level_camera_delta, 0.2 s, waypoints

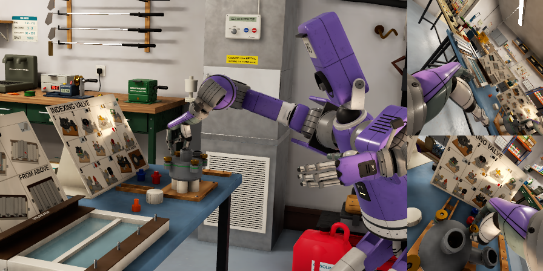R -68 373 1701, 0 100 0, -89 0 45, 9, tips 10 30 124, 17 64 126, 7 45 63, -10 43 55. L 277 292 1249, -67 18 72, 70 -17 70, 96, tips 15 12 123, 21 -106 124, 4 -106 125, -13 -107 122. Base. Camera 1373, 1 18 98, 100 -3 0

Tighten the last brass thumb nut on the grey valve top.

R501500501500500500501t499500500i499501500m500500500r500500500 L500500500 B500500500
